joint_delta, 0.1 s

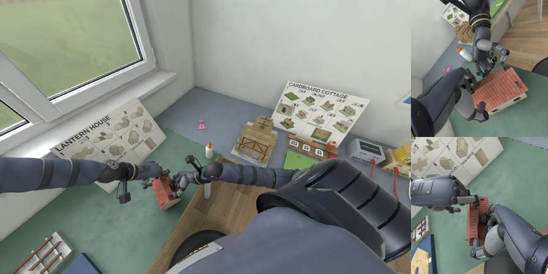R joints 5 41 -45 120 40 -43 90, 373 -23 96, -16 89 -43, 86 -9 -49, 29, tips 16 17 107, 16 77 108, 6 44 74, -10 40 66, -21 39 60. L joints 102 17 -143 101 -11 7 97, 439 11 102, 0 -2 -100, -4 100 -2, 29, tips 16 -16 107, 16 -76 107, 6 -44 74, -10 -40 66, -21 -39 60. Torso joints 722. Base. Camera 117 -40 691, 56 -34 -75, -52 -86 0

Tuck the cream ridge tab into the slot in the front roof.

R501499500499500499500501t500500500i500500500m500500500r501500500l500500500 L499490493495502497503501t499499500i500499501m500500500r500500500l500500500 B500500500
